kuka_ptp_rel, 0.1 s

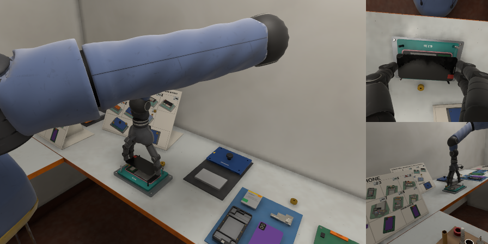R joints 103 47 -122 128 -67 -7 95, 568 -250 74, 0 0 -100, 31 95 0, 140, tips 0 -83 177, 15 79 179, -15 80 179. Torso joints 732. Base. Camera -157 -623 695, 85 24 -47, 29 -95 4

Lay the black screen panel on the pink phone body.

PTP_REL {A1 -0.72, A2 -0.10, A3 -0.13, A4 -0.38, A5 0.35, A6 -0.61, A7 -0.31}
GRIP(124.7)
